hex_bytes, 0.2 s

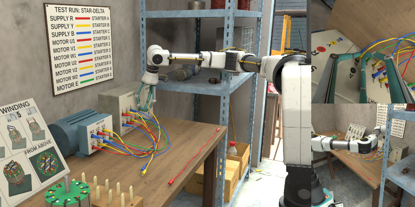R -62 438 1465, -21 97 11, -29 4 -95, 7, tips 0 -15 199, 7 4 197, -5 4 198. Base. Camera 533, 0 27 96, 100 1 0

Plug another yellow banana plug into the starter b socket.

8077F980582173883BF2F8007E37F08128137F87D7813803800800800
